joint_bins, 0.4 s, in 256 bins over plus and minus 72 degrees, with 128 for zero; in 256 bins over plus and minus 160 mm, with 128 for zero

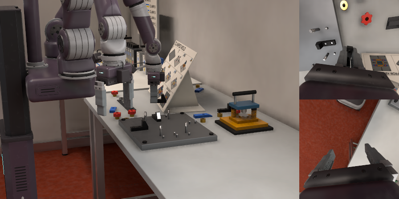R joints 80 10 13 127 0 30 -19, 113 -477 229, 0 -1 -100, 87 49 0, 94. L joints -17 34 30 96 -2 21 1, 421 83 86, 0 1 -100, 31 95 1, 18. Torso joints 807. Base. Camera -204 -1737 592, 31 92 -26, 95 -32 -1

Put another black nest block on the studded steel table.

128 128 128 128 128 128 128 255 103 137 122 115 129 139 216 0 128 128 128 128
